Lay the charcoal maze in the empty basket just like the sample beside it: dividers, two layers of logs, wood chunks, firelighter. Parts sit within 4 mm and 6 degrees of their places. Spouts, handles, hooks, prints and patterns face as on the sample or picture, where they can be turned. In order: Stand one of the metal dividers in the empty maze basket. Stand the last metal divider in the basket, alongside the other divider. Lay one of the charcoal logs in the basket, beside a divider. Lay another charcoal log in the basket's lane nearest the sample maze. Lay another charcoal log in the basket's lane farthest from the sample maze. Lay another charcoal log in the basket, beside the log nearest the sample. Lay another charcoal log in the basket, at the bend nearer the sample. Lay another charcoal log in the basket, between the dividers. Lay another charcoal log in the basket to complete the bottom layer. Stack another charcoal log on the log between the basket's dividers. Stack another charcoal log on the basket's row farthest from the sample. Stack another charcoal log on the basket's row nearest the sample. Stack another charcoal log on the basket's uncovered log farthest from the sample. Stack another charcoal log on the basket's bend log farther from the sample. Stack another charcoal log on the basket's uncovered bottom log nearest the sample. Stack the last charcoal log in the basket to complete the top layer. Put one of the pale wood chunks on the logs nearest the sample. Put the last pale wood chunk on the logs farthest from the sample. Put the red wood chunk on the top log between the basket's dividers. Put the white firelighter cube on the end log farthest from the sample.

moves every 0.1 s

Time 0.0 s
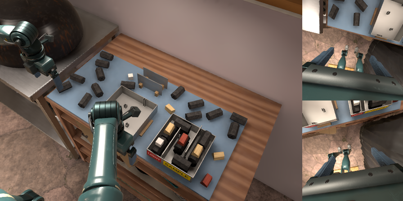C552 R476667328500600500585500447110e480599254 L406665397500600500585500447110e332621401

hold
B502498502
B508493507
B516487513
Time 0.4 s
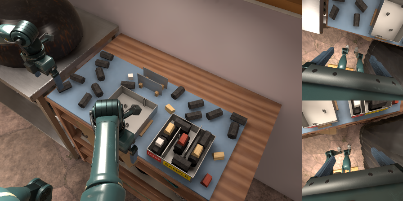C552 R478667330501600500585500448110e482599256 L407665398500600501586500448110e333621401

B524481519
B531476524
B536472529
B540469532
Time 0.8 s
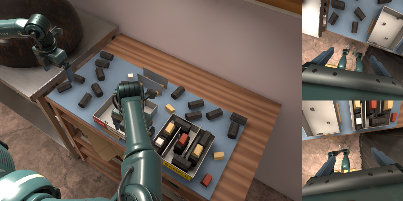C552 R491667346500600500589500455110e498599270 L415665408500600501589500455110e340621405

B542467534
B543466534
B542467534
B538470531
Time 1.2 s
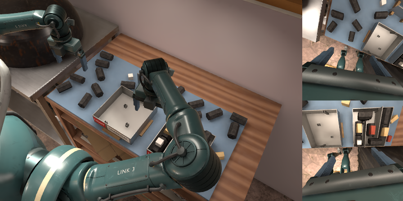C552 R506668367500600500593500464110e521599293 L424665421500600500593500464110e350621410

B534474528
B528478523
B521483517
B513489511
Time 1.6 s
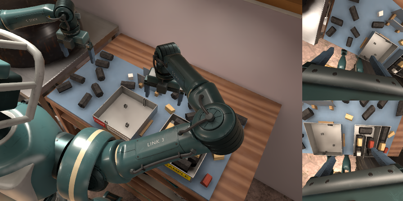C552 R514668382500600500595500470110e535599310 L429665431500600500595500470110e356621415

B506495505
hold
hold
hold
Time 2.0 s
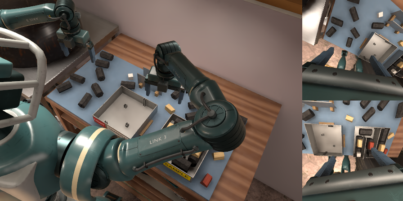C552 R514667382500600500596500471110e537599312 L429665431500600500596500471110e357621416

hold
R509504493500504500460 L498506504500500500477
R518508484501509501460 L494512507500501500500
R527513476501514501460 L491518510500502500500
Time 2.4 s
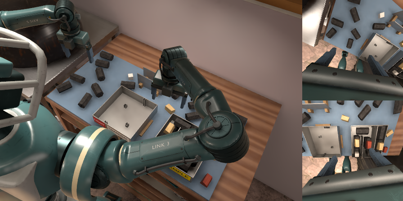C552 R520670378499600501592501462094e539602307 L428668433500600500595500470093e356622416

R534517471501517502460 L490521513500502500500
R537519471501519502460 L489524514500502500500
R537520473501518501460 L489524514500502500500
R531520479501515501460e509572474 L490521512
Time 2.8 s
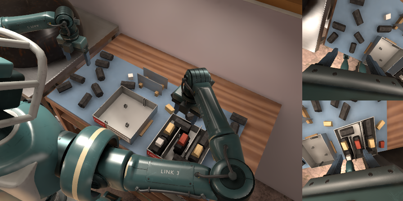C552 R536678366497600503579504439058e545622291 L423678439500600500594500467087e352628417

R524519487501512501461e505584490 L492516510500501500500e495505500
R523519491500512501500e498578499 L493514509500501500500e494506499
R521524500499515501500e497545505 L492517510500502500500
R515530515500517501500e499523513 L490522512500502500500
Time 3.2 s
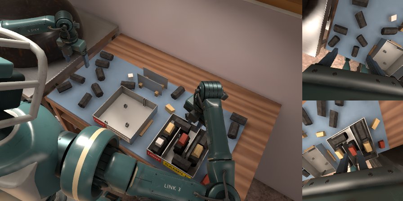C552 R545687365495600505565507424023e545651289 L419686443500600500594500465087e349631417

R505528528500517501500e499529526 L489523513500502500500
R493520537501516502500e498533536 L490522512
R484514543501516502500e497527543 L491521512500501500500
R480511545501517502500 L490523512500502500500
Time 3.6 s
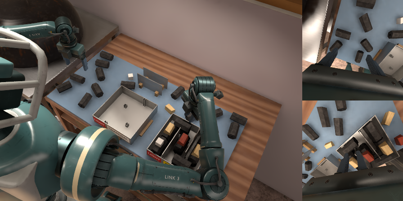C552 R541696381493600507544509410023e544663303 L415695448500600500593500463087e347636417

R477509547501518502500 L489524514500502500500
R476507548500519502500 L489525514500502500500
R475506548500519503500 L489525514500502500500
R475506547501519503500 L489526513
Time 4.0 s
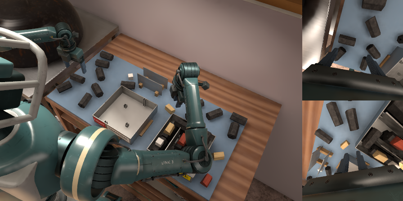C552 R531700401491599509516510402023e538673325 L410706454500600499591500460087e346641416

R476505546501518503500 L490525512501502500500
R476504547501518503500 L491525511
R475504547501519503500 L492523510500501500500
R475504547500519504500e481492538 L495518507
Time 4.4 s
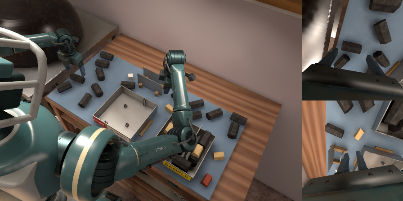C552 R519702421489599511488510401023e529675343 L406717458500600500591500458087e346646416

R477504547500518504500e481487537 L497512503500501500500
R479503547501518503500 L499505501
R480504548501519503500
R483504550500519504500
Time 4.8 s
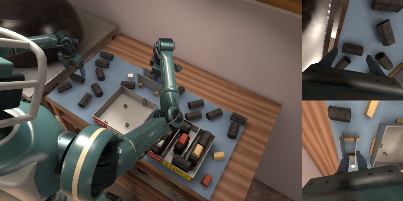C552 R511703440488598513464508407023e518669360 L405719459500600500590500457087e347648416

R487505546500516504500
R494504534501512503500
R500504521501508502500
R503502509
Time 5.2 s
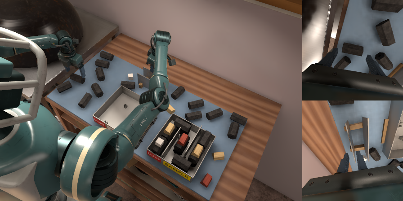C552 R507705455485598515446505416023e506660372 L405719459500600500590500457087e347647416

hold
hold
hold
R502510498499501501500
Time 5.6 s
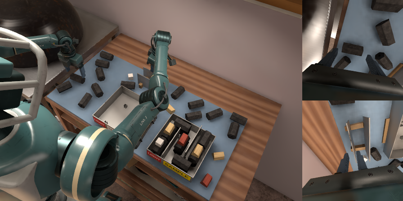C552 R508706455485598516446505416023e505660373 L405719459500600500590500457087e347647416

R504519497497502502500
R504526497
R502526499500500501500
R500522500
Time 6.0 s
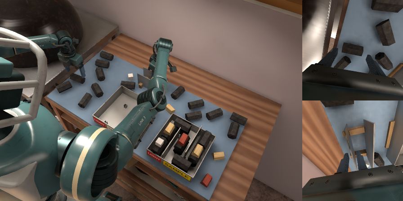C552 R509715454483598514444502417023e504661373 L405719459500600500590500457087e347647416

R500516500500500500500
R500510500
R500506500500500500477
R500503500
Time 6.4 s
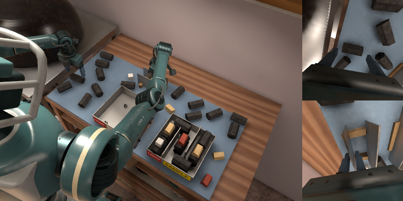C552 R509720454483598514444502417013e502662373 L405719459500600500590500457087e347647416

hold
hold
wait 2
R500498500
R500488500
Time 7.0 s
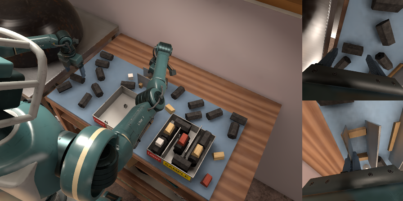C552 R509721454483598514444502417003e502662373 L405719459500600500590500457087e347647416

R500474500
R498460499500499500500
R496452496500496500500
R490456489500491499500e510499496
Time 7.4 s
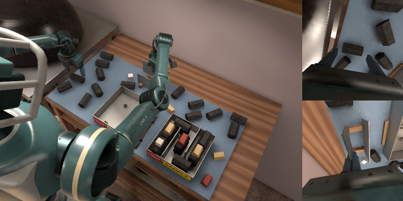C552 R508708454483598513445502416003e506659372 L406719459500600500590500457087e347647416

R485464482499485498500e510505492
R482477479499483498500
R481485478499482498500
R481492478498482498500
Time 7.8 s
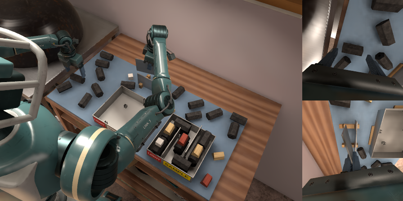C552 R501694445484598509468503405003e511662369 L406719459500600500590500457087e347648416

R481494478498481498500
R481497478499481499500e511502491
R481498478499482500500e514498490
R481499478498482500500e512497491
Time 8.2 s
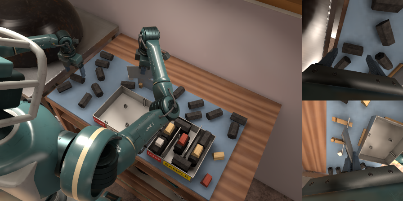C552 R494692437485599504492503400003e515664365 L405719459500600500590500457087e347647416

R481500478498482500500e510497493
R482501479499482500500e510497493
R482502479499482500500e510496493
R482503478499482500500e509494495
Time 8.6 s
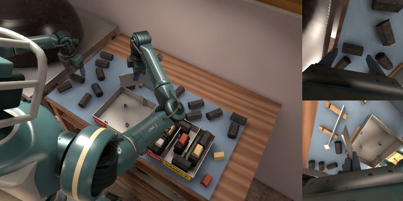C552 R485693426486599498522501403003e520662362 L406719459500600500590500457087e347648416

R482504478498482500500e508494495
R481504478498482501500e507493496
R482504479499482501500e506493497
R482505479499482501500e506492497
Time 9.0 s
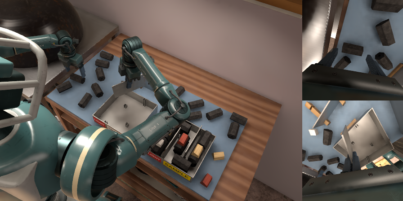C552 R478695417487599492548500412003e523660360 L406719459500600500590500457087e347647416

R482506478498482501500e505494497
R482506479498482502500e503494499
R481508479498482502500e501497500
R481509479499483502500e500503499
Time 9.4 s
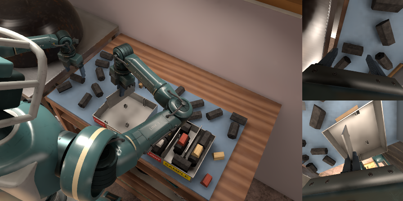C552 R471698409487598487567499426003e524657359 L405719459500600500590500457087e347647416

R482509479499483502500e498508499
R487508484499487502500e498508499
R491506489499491502500e498505500
R496503495499496501500
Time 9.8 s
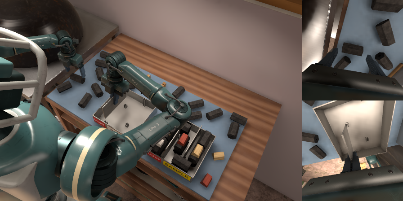C552 R464702401488598483583500444003e524660359 L405719459500600500590500457087e347647416

hold
hold
R500499500
R500501500
R500508501
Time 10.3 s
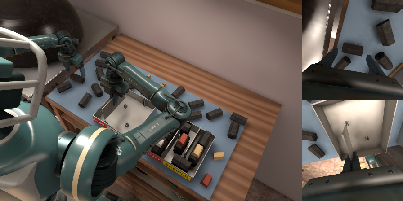C552 R464703400488598482583500444003e523661359 L405719459500600500590500457087e347647416

R501515501
R501515501
R500510500
R499509498
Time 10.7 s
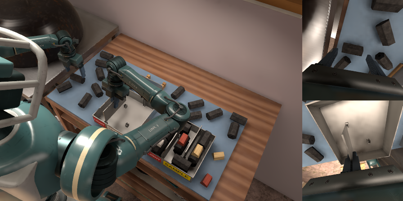C552 R464709401488598482583500444003e523663358 L406719459500600500590500457087e347647416

R498510496
R498511497
R499512499
R500512500
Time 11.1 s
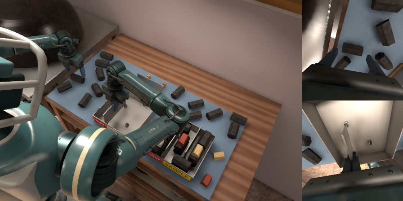C552 R463713400488598482583500444003e523665357 L406719459500600500590500457087e347647416

R500512500
R500511500
R500510500
R500507501
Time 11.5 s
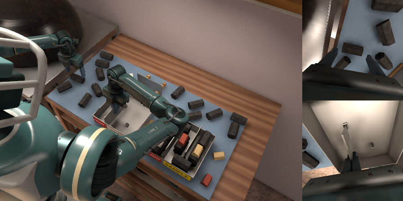C552 R463719400488598482583500444003e523668356 L405719459500600500590500457087e347647416

R500505501500500500513
hold
hold
hold
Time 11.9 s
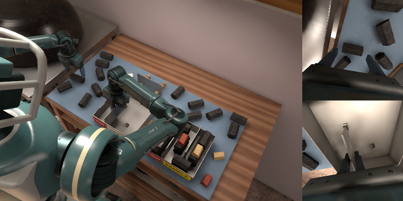C552 R463720400488598482583500444016e522668356 L405719459500600500590500457087e347647416

R501498500
R501487500
R500474500
R500462501500501499500
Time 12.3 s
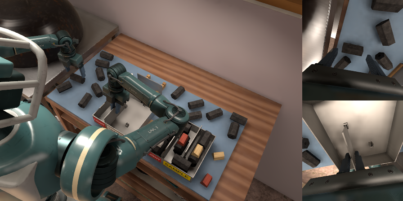C552 R463715400488598482583500444016e523666357 L405719459500600500590500457087e347647416

R503457503500503499508
R508467508500508498500
R513484514500514496500
R516493517500518496500
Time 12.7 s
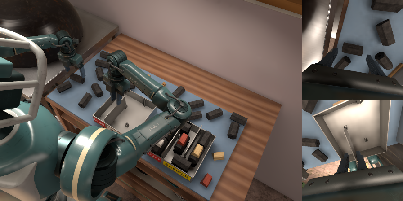C552 R467701403489598484576497434024e524659359 L405719459500600500590500457087e347647416

R516496518500518496500
R516498517501518496500
R515499517501517496500
R516499517501517496500
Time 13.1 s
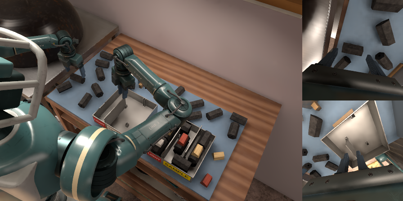C552 R473700411491599487555494417024e524657360 L405719459500600500590500457087e347647416

R516499517501518496500
R516500517501518497500
R516501518501518497500
R516501517501518497500
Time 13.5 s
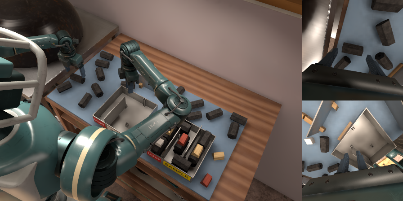C552 R479700417493599490533493406024e523656361 L405719459500600500590500457087e347647416

R516501517502518496500
R516501517502518497500
R515501517502518497500
R515502517502517497500
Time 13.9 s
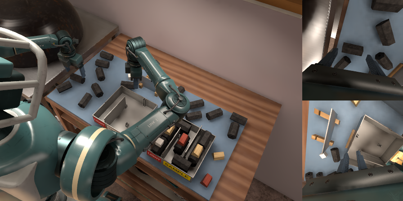C552 R487700426495600494503494400024e522655362 L405719459500600500590500457087e347647416

R516503517502517497500
R516503517502518498500
R516503517502518498500
R516503518502518498500
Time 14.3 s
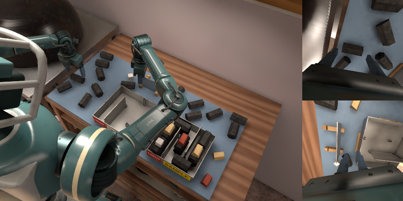C552 R494702433497600497476497403024e520654365 L405719459500600500590500457087e347647416

R516504518502518498500
R516505517503518498500
R515507516503517498500
R512508512502513499500
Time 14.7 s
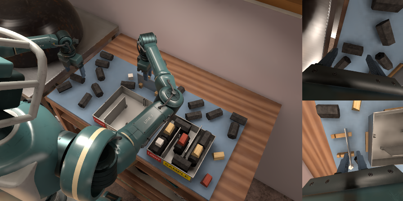C552 R501704441500600500451500413024e516654367 L405719459500600500590500457087e347647416

R507508508501508499500
R504505504
R501502501501501500500
R500500500
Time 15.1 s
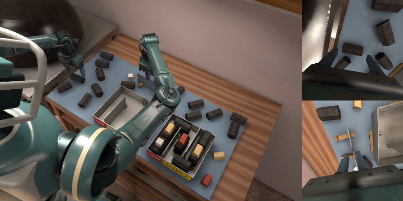C552 R503706443501600502444502417024e515654368 L405719459500600500590500457087e347647416

hold
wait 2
R499499500
hold
hold
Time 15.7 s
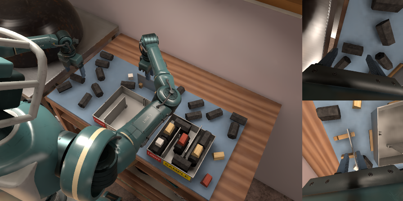C552 R502706443500600502444502417024e515654368 L405719459500600500590500457087e347647416

hold
R499509500
R499518500
R500524500
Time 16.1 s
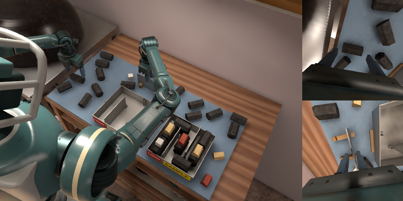C552 R502710443500600502444502417024e515656368 L405719459500600500590500457087e347647416

R500524500
R500520500
R500514500
R501509500
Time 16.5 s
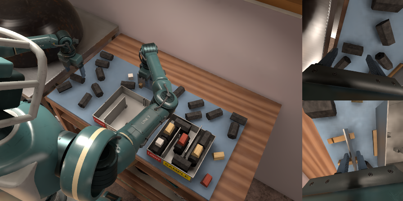C552 R502719443500600502444502417024e513659368 L405719459500600500590500457087e347647416

R500506500500500500477
R500503500
R500502500
hold
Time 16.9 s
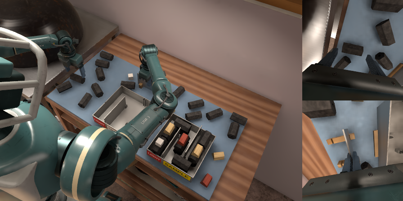C552 R502720443500600502444502417003e513660368 L405719459500600500590500457087e347647416

hold
hold
R500498500
R500488500
R499474499500499500500
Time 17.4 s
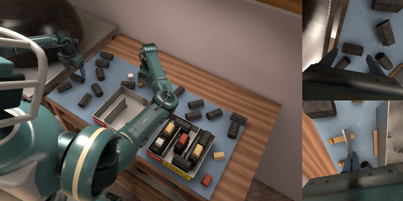C552 R502717443500600502444501417003e513659368 L406719459500600500590500457087e347647416

R498465496501495500500
R496463491500490500500
R495471487499485500500
R493480484499482500500
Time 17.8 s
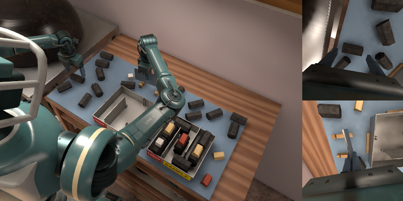C552 R500704439500600502459502409003e518654366 L405719459500600500590500457087e347647416

R493487483499482500500
R493488483499481500500
R493490483499481500500
R493491483499481500500
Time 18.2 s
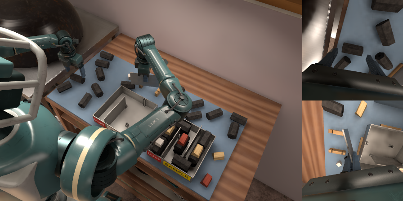C552 R497699431500600501487501401003e523653362 L405719459500600500590500457087e347647416

R492492483500481500500
R493492483500481500500
R493493482499481500500
R493494483499481500500
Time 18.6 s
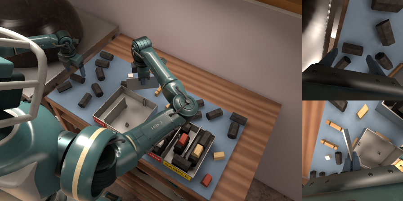C552 R494696423500600501516501401003e528652357 L406719459500600500590500457087e347647416

R493494483499482500500
R493495483499482500500
R493495483499481500500
R493496483500481500500
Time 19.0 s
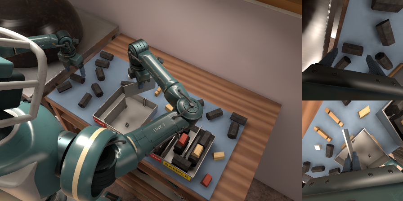C552 R492694416500600500543500410003e531651354 L405719459500600500590500457087e347647416

R493497483500481500500
R492499482499481500500
R493501482499481500500
R493503483499481501500
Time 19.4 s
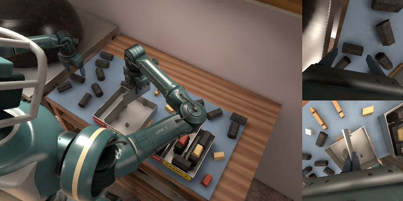C552 R489694409500600500567500426003e533651351 L405719459500600500590500457087e347647416

R493507483499481501500
R493512484500482500500
R495516488500487500500
R497516493500493500500
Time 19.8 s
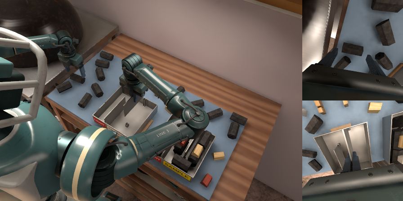C552 R486700403500600500582500443003e535653347 L405719459500600500590500457087e347647416

R499510497500497500500
hold
hold
hold
R500508501 L500509500
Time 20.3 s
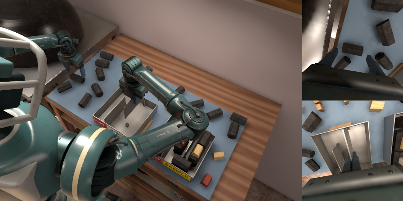C552 R486702402500600500583500444003e535654346 L405719459500600500590500457087e347647416

R500516501 L500517500
R500516500 L500518500
R500510500 L500513500
R501509501 L500509499
